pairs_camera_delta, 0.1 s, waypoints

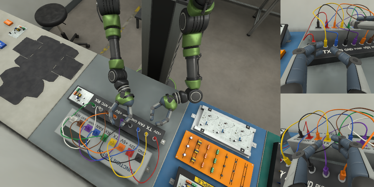R -104 133 678, -26 91 -33, -97 -26 4, 22, tips 0 -21 146, 12 18 147, -12 19 147. L 73 134 731, -64 75 -18, -76 -57 32, 17, tips 0 16 144, 12 -17 146, -12 -19 146. Base. Camera 796, -1 -42 -91

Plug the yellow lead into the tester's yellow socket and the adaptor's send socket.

R: position x=+3 y=-42 z=+13 rotation rx=+0.5 ry=-2.5 rz=-3.4 grip=-2 thumb thumb_x=+0 thumb_y=+1 thumb_z=+0 index index_x=+0 index_y=+1 index_z=+0 middle middle_x=+0 middle_y=+0 middle_z=+0 | L: position x=+2 y=-13 z=-4 rotation rx=+4.7 ry=+15.4 rz=+2.3 grip=+2 thumb thumb_x=+0 thumb_y=+2 thumb_z=+1 index index_x=+0 index_y=+0 index_z=+0 middle middle_x=+0 middle_y=+0 middle_z=+0 | base forward=+1 left=+0 turn_left=+0.0
